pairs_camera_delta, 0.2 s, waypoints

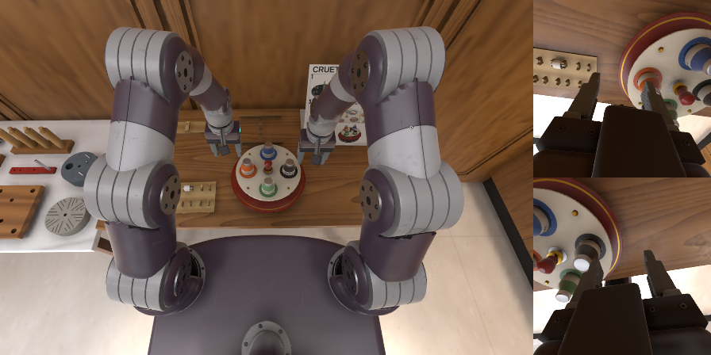R 141 -59 785, 0 46 89, 100 0 0, 62. L -124 -84 795, 0 47 88, 100 0 0, 62. Base. Head 0 62. Camera 837, 0 -47 -88

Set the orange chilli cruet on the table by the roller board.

R: position x=+0 y=-1 z=+0 rotation rx=-0.5 ry=+0.1 rz=-0.3 | L: position x=+40 y=+15 z=-7 rotation rx=-0.8 ry=+0.2 rz=-0.1 | base forward=+0 left=-1 turn_left=+0.0 | head pan=-0.3 tilt=+0.0
